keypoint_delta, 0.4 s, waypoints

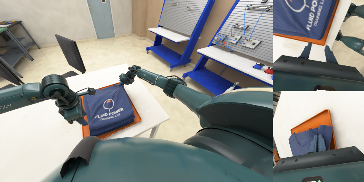R -136 516 566, -63 76 12, 74 56 36, 4. L -248 401 204, 0 100 1, 44 1 -90, 44. Base. Camera 581, 0 72 69, 100 0 0

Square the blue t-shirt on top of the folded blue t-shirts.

R488504494503502501496497498 L500500501501499499501499499 B500500500
